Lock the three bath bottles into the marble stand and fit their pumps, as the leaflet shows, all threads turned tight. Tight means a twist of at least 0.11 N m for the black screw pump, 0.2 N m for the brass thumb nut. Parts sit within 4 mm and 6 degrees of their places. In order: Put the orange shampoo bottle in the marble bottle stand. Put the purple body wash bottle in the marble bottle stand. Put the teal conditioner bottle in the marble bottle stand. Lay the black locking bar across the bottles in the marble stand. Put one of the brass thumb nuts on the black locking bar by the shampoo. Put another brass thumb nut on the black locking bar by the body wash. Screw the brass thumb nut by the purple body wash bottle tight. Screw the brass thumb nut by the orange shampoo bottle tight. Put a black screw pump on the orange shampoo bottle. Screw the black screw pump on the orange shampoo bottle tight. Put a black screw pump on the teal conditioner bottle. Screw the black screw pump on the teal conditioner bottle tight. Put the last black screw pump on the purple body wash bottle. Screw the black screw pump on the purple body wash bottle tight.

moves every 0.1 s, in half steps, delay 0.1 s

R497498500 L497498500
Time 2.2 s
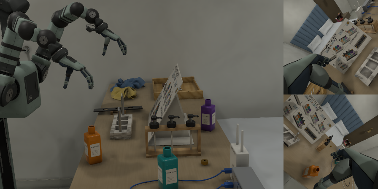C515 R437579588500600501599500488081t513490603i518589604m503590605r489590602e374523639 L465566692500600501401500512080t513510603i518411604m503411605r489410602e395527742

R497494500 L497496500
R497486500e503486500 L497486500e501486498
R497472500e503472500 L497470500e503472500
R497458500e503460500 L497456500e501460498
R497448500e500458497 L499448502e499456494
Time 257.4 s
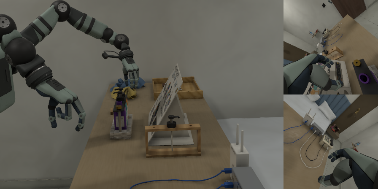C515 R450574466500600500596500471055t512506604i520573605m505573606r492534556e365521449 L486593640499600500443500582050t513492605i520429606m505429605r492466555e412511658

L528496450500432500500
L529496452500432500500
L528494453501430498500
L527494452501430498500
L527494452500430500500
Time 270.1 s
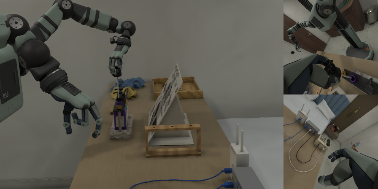C515 R462574454500600500596500471055t512506604i520573605m505573606r492534556e376521437 L471580647500600500546500589028t511481604i520442605m505440605r492464547e418511651

L498500496
hold
Lt503479494
hold
hold
L498502499498496499500
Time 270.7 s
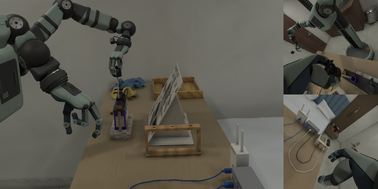C515 R462574454500600500596500471055t512506604i520573605m505573606r492534556e376521437 L471580647500600500546500589028t512482604i520442605m505440605r492464547e418511651

L498504499497490497500
L497506497497490497500
L496508499498494499500
L497510500
L498514499
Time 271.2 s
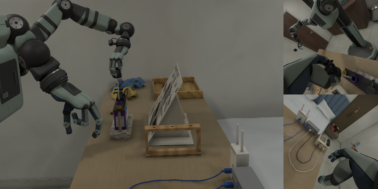C515 R462574454500600500596500471055t512506604i520573605m505573606r492534556e376521437 L471582646501600499541501591028t512482604i520442605m505440605r492464547e417511652

L498528499
L497544500
L497550500
L497550500
L497552500
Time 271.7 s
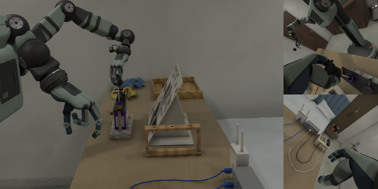C515 R462574454500600500596500471055t512506604i520573605m505573606r492534556e377521437 L471592646501600498541501591028t512482604i520442605m505440605r492464547e421515652

L497548500
L497528500
L497510500
hold
L496498499
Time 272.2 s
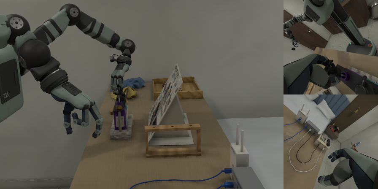C515 R462574454500600500596500471055t512506604i520573605m505573606r492534556e376521437 L471600646501600498541501591028t512482604i520442605m505440605r492464547e424518652

hold
hold
hold
L500508500
L500520500500502500500
L499526502
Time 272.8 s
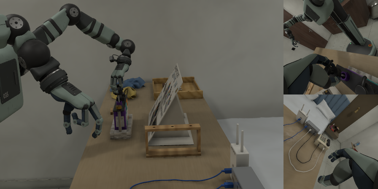C515 R462574454500600500596500471055t512506604i520573605m505573606r492534556e376521437 L471601646501600499541501591028t512482604i520442605m505440605r492464547e425519651

L499526502
L497522500
L497516500
L496508499
hold
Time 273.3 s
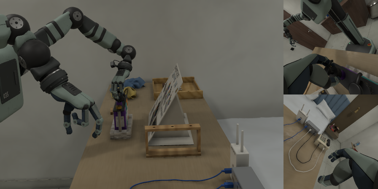C515 R462574454500600500596500471055t512506604i520573605m505573606r492534556e376521437 L471607646501600498541501591028t512482604i520442605m505440605r492464547e427521651

hold
hold
hold
L498502499
L498504499
L497508500
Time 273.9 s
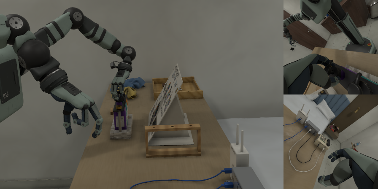C515 R462574454500600500596500471055t512506604i520573605m505573606r492534556e376521437 L471608646501600498541501591028t512482604i520442605m505440605r492464547e427522651

L497510500
L497512500
L497512500
L497508500
hold
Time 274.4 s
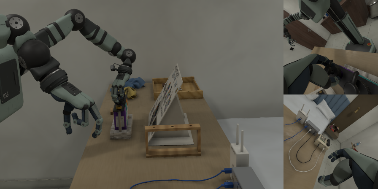C515 R462574454500600500596500471055t512506604i520573605m505573606r492534556e376521437 L471611646501600498542501591028t512482604i520442605m505440605r492464547e429523651

hold
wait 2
L498500499502530501500
L496500499501560498500
L498500499501574498500
L497500500500576500500
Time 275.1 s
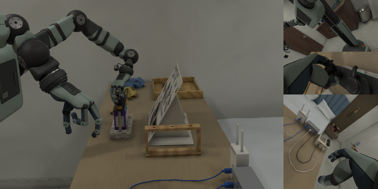C515 R462574454500600500596500471055t512506604i520573605m505573606r492534556e377521437 L471611646502600499565500576028t513482604i520442605m505441605r492464547e435525645

L497500500500576500500e541510435
L497500500500572500500
L497500500500546500500
hold
hold
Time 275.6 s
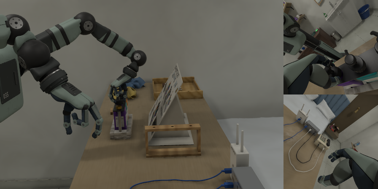C515 R462574454500600500596500471055t512506604i520573605m505573606r492534556e376521437 L471611646500600498595500532028t513482604i520442605m505441605r492464547e442526633

hold
Lt500489498i499505499m500506498
Lt501500500i500500501m500501500
Lt500501500i500499500m500499500
hold
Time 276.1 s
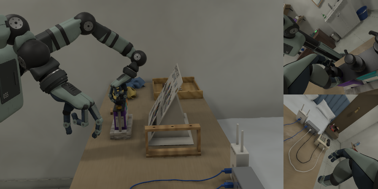C515 R462574454500600500596500471055t512506604i520573605m505573606r492534556e376521437 L471611646500600498595500532031t513484604i520441605m505440605r492464547e442526633

Lt500499500i500499500m500499500
Lt500500499i500498500m500498500
Lt500504500i500495500m500494500
Lt500507500i500492500m500492500r500501504
Lt500507500m500494500
Lt500503500r500501504
Lr500501504
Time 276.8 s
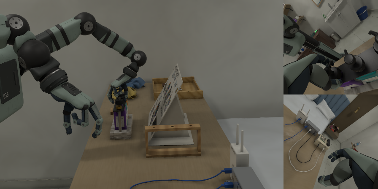C515 R462574454500600500596500471055t512506604i520573605m505573606r492534556e376521437 L471611646500600498595500532046t513491604i520433605m505432605r492465550e442526633

Lt500499500r500501504
L497492500r500501504
L497478500502500501500
L498462499503500500500
L500452500503498500500
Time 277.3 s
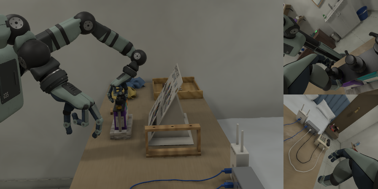C515 R462574454500600500596500471055t512506604i520573605m505573606r492534556e376521437 L471608646500600499595501532046t513490604i520432605m505431605r492466555e440524633

L498454499503488500500
L497464500500474500500
L497478500500450500500
L497490503500418500500
L497498500500396500500
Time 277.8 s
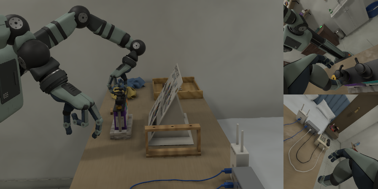C515 R462574454500600500596500471055t512506604i520573605m505573606r492534556e376521437 L471599646500600500583500556046t513490604i520432605m505431605r492466555e432519643

L497498500500388500500
L497498497500390500500
L497498497500388500500e419476555
L497498497500390500500
L497498497500390500500
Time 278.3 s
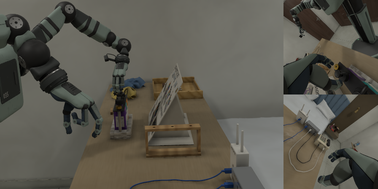C515 R462574454500600500596500471055t512506604i520573605m505573606r492534556e376521437 L471599646500600500496500600046t513490604i520432605m505431605r492466555e412513658

L498500499500390500500e438462503
L498500499501390498500e468446463
L501498498501390498500e500434428
L501496498500386500500e527432395
L500496500500388500500e553442367
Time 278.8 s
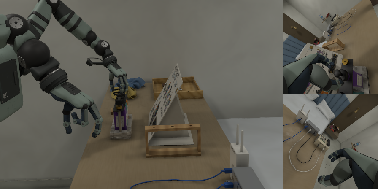C515 R462573454500600500596500471055t512506604i520573605m505573606r492534556e377521437 L471599646500600500413500549046t513490604i520432605m505431605r492466555e406499646

L500496500500388500500e558458351
L500504500501408498500
L498518499501442498500
L497532503498470499500
L499542504
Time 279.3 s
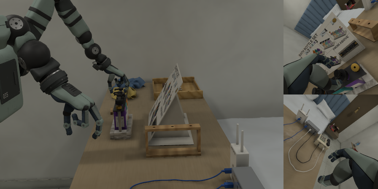C515 R462574453500600500596500471055t512506604i520573605m505573606r492534556e377521437 L471601645500600500403500475046t513490604i520432605m505431605r492466555e417495622

L499544504500498500500
L499538502
L498524499
L498510499
hold
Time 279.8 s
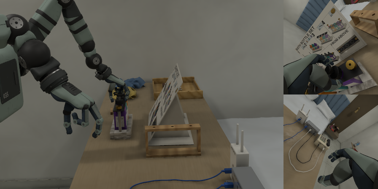C515 R462574454500600500596500471055t512506604i520573605m505573606r492534556e377521437 L472610646500600500404500473046t513490604i520432605m505431605r492466555e423500625

hold
hold
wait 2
L499500502
L497500503
hold
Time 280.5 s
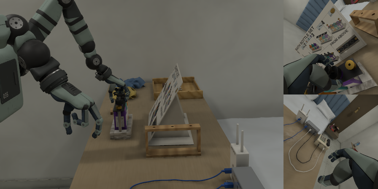C515 R462574454500600500596500471055t512506604i520573605m505573606r492534556e377521437 L472611646500600500404500473046t513490604i520432605m505431605r492466555e423500625

hold
hold
Lt500496500i500503500m500504500
Lt500492500i500507500m500507500
Lt500490500i500510500m500510500
Lt500489500i500511500m500511500
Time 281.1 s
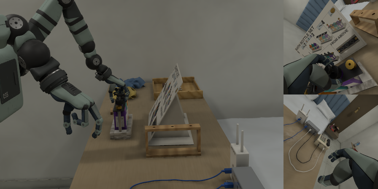C515 R462574454500600500596500471055t512506604i520573605m505573606r492534556e377521437 L471611646500600500404500473036t513485604i520436606m505436605r492466555e423500625

Lt500491500i500503500m500505500
Lt500494499i499503499m500503499
Lt501486496i499507498m500506497r500500498
Lt501480494i499511497m500510496
L499500502500514500500m500510496r500500497
L499498502500536500500t501479494i498513497m500512496
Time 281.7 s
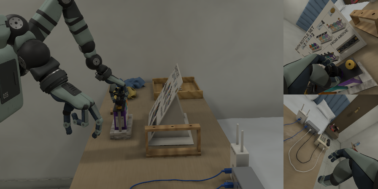C515 R462574454500600500596500471055t512506604i520573605m505573606r492534556e377521437 L472611646500600500404500474029t513481604i520440605m505440605r492466554e423500626

L496498502498560499500t501485496i499509498m500509497r500500498
L496500502498582499500r500500498
L497500503498594499500t501484496i499509498r500500498
L497500503500598500500r500500498
L497500500501598498500t501481495i498510498m499510497r500500498
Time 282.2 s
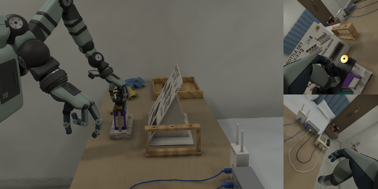C515 R462573454500600500596500471055t512506604i520573605m505573606r492534556e376521437 L471611646500600500407500538029t513482604i520441605m506440605r492466550e420506643

L497500500501598498500t501479494i498511497m499511496r500500498
L496500502498598499500t501478494i499512497r500499498
L496498502499598502500
L496498502500598500500
L496500502500596500500
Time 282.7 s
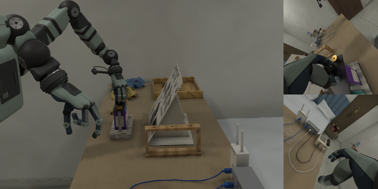C515 R462574454500600500596500471055t512506604i520573605m505573606r492534556e376521437 L471611646500600500472500596028t513482604i521441605m505441605r492465548e427518648

L496500502500598500500t501480495i498510498m500510497r500499499
L496500502500598500500t501482496i498509498m500509498
L496500502500598500500t500485496i498508498m500508498
L496500502500596500500t501483496i499510498m500509497
L499500502502596501500t501480494i499511497m500510496
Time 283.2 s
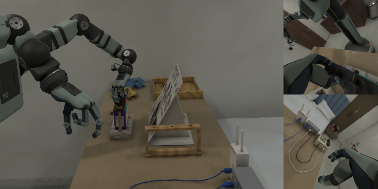C515 R462574454500600500596500471055t512506604i520573605m505573606r492534556e376521437 L471611647501600500557500582029t513482604i520441606m505440606r492464547e436531647

L499500502502596501500t502479494m500511496e538518448
L497500500500590500500i499512497e538496425
L496498499500574500500t502479494e533486416
L497498500500550500500
Lt502482495i498510498m500510497e508496468
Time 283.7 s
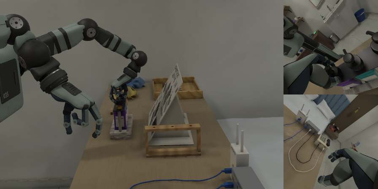C515 R462574454500600500596500471055t512506604i520573605m505573606r492534556e376521437 L472611646500600500598500519028t513482604i521441605m505440605r492464547e445532630

L496498502500506500500t501485496i498508498m500508497
hold
Lm500508498
hold
Lt501492499i500504499m500504499
Lt500500501i500501500m500500499
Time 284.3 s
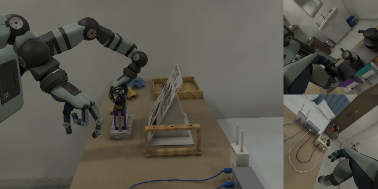C515 R462574454500600500596500471055t512506604i520573605m505573606r492534556e376521437 L472611647500600500599500513030t513483604i520441605m505440606r492464547e445531628

Lt500501500i500499500
Lm500499500
Lt500500499i500499500m500499500
Lt500501500i500499500m500498500
Lt500504500i500495500m500495500
Lt500507500i500492500m500492500r500501504
Lt500505500m500494500
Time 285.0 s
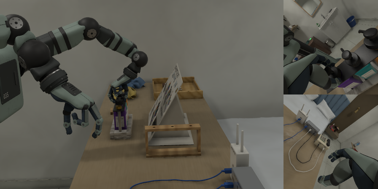C515 R462574454500600500596500471055t512506604i520573605m505573606r492534556e376521437 L472611647500600500599500513038t512487604i520437606m505436605r492464547e445531629

Lt500502500r500501504
Lr500501505
hold
L497492500r500501504
L497480500
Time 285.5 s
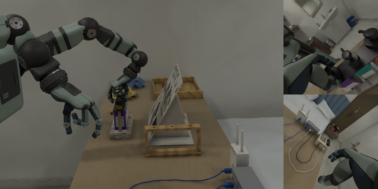C515 R462574454500600500596500471055t512506604i520573605m505573606r492534556e376521437 L472611647500600500599500513046t512490604i520432606m505431605r492466554e445531629

L497466500500498500500
L496456499500496500500
L496456499500488500500
L497464500500476500500
L497478500500450500500
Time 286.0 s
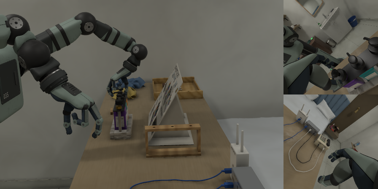C515 R462574454500600500596500471055t512506604i520573605m505573606r492534556e376521437 L472601646500600500598500520046t512490604i520432606m505431605r492467556e440524634

L496490502500420500500
L496498502500398500500
L496498502500392500500
L496498499500392500500
L497498497500392500500
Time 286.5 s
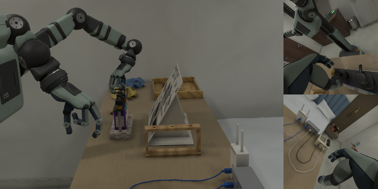C515 R462573454500600500596500471055t512506604i520573605m505573606r492534556e376521437 L471599647500600500554500584046t512490604i520432606m505431605r492467556e427519650

L498498496500390500500
L497498497500392500500
L497498497500392500500
L498498499501392498500
L498498499503392500500e465448471
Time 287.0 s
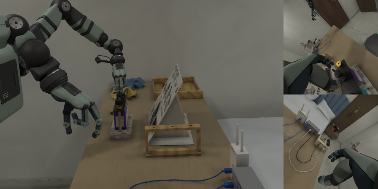C515 R462574454500600500596500471055t512506604i520573605m505573606r492534556e376521437 L471600646499600500459500591046t512490604i520432606m505431605r492467556e410507653

L498498499503392500500e499444432
L501498498501392498500e523446403
L501498498500390500500e531458393
L501496498500392500500e534466383
L500496500501394498500
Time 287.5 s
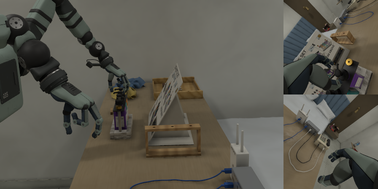C515 R462574454500600500596500471055t512506604i520573605m505573606r492534556e377521437 L471600646499600500401499515046t512490604i520432606m505431605r492467556e414495629

L499504502501410498500
L499516502500442497500
L499530502498470499500
L500542503500488500500
L499544504
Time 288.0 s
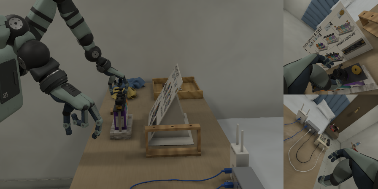C515 R462574454500600500596500471055t512506604i520573605m505573606r492534556e377521437 L471604646500600500409500459046t512490604i520432606m505431605r492467556e423497615

L497540503
L497526500
L497512500
hold
hold
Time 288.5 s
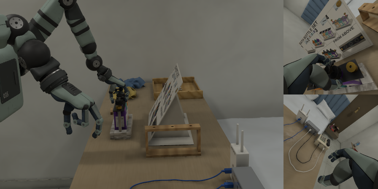C515 R462574454500600500596500471055t512506604i520573605m505573606r492534556e376521437 L471611646500600500409500459046t512490604i520432606m505431605r492467556e427500617

hold
Lt500497500i500503500m500503500
Lt500493500i500507500m500507500
Lt500490500i500510500m500510500
Lt500489500i500511500m500511500
Li500502500m500505500
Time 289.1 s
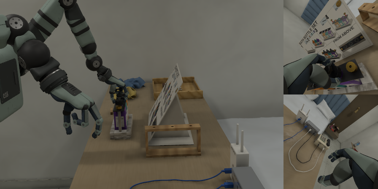C515 R462574454500600500596500471055t512506604i520573605m505573606r492534556e377521437 L471611646500600500409500459031t512483605i520439606m505439606r492467556e427500617

Lt501495499i499504499m500502499r500500499
Lt502486496i499507497m500505497r500500498
Lt502480494i498511497m500509496r500500497
L499498502500512500500t502481494
L499498502500536500500t502480494i498513497m500511497r500500498
L497498503498562499500t501480494r500500498
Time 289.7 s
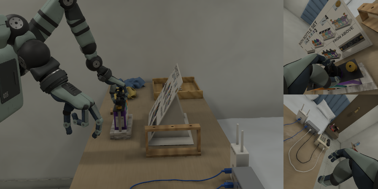C515 R462574454500600500596500471055t512506604i520573605m505573606r492534556e376521437 L471611646500600500406500465028t513481604i520440605m505440605r492467553e426500621

L496498502498584499500r500500498
L497500503498600499500i499513497r500500498
L497500503500606500500
L497500500500604500500r500500498
L497498500500606500500
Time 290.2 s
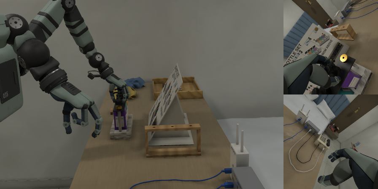C515 R462573454500600500596500471055t512506604i520573605m505573606r492534556e377521437 L471611646500600500410500544028t513481604i521440605m505441605r492467550e422507642

L497500500500604500500
L496500502500604500500i498512497r500499499
L496500502500604500500
L497500503500604500500
L497500503500604500500r500499499
